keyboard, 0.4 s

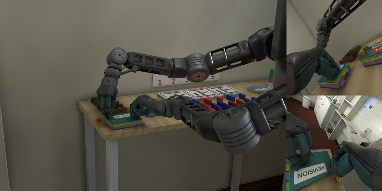R -126 492 1327, -1 100 -1, -34 -2 -94, 12, tips 15 33 124, 23 60 125, 6 60 125, -10 43 56. L -24 504 1332, -58 74 34, 63 67 -38, 0, tips 16 -48 122, 26 -51 126, 6 -50 125, -10 -41 61. Base. Camera 541, 0 30 95, 100 -2 0

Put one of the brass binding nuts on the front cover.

R> f4 x12 thumb 2 10 -3 index 0 -4 -1 middle 0 -5 -2
